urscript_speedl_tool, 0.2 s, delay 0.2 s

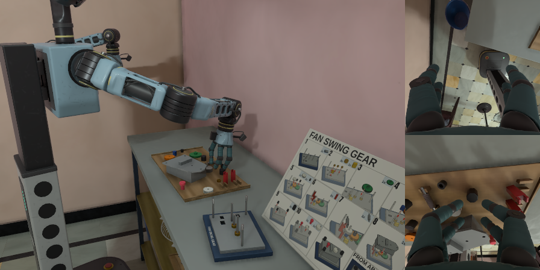R 52 500 1170, -20 98 -7, 32 0 -95, 31, tips 19 -23 131, 19 24 131, -19 23 131, -19 -23 131. L -430 258 1629, 0 100 0, 57 0 -82, 112, tips 19 66 131, 19 -66 131, -19 -66 131, -19 66 131. Base. Camera 555, 0 31 95, 100 1 0

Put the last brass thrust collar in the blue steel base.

speedl(in_tool([-0.014, 0.000, -0.055, 0.00, 0.00, 0.00]), a=5) # right
rq_move(185) # right
set_thumb([0.000, 0.000, 0.000]) # right
set_index([0.000, 0.000, 0.000]) # right
set_middle([0.000, 0.000, 0.000]) # right
set_ring([0.000, 0.000, 0.000]) # right
speedl(in_tool([0.000, 0.000, 0.000, 0.00, 0.00, 0.00]), a=5) # left
rq_move(0) # left
set_thumb([0.000, 0.000, 0.000]) # left
set_index([0.000, 0.000, 0.000]) # left
set_middle([0.000, 0.000, 0.000]) # left
set_ring([0.000, 0.000, 0.000]) # left
set_base([0.000, 0.000, 0.00])
